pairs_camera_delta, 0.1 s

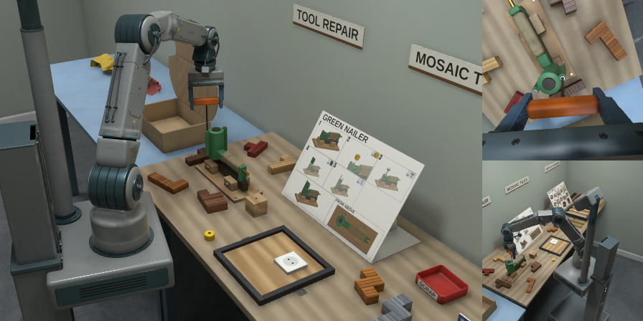R -113 -181 1850, 0 88 47, -99 8 -14, 83. Base. Camera 980, 0 -88 -48

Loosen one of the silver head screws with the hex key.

position x=+0 y=+1 z=+1 rotation rx=+0.0 ry=-5.1 rz=-2.7 grip=-10
